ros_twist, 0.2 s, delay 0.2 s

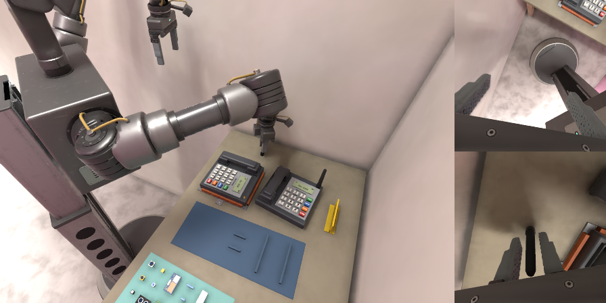R 598 -214 48, 0 0 -100, -47 -88 0, 26. L 376 70 395, 0 0 -100, -76 -65 0, 110. Base. Camera 74 -733 754, 39 58 -71, 82 -57 -1

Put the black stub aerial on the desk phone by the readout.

right_twist: {linear: {x: 0.001, y: 0.000, z: 0.030}, angular: {x: 0.00, y: 0.00, z: 0.00}}
right_gripper: {position: 0.009}
left_twist: {linear: {x: 0.000, y: 0.000, z: 0.000}, angular: {x: 0.00, y: 0.00, z: 0.00}}
left_gripper: {position: 0.110}
cmd_vel: {linear: {x: 0.000, y: 0.000}, angular: {z: 0.00}}
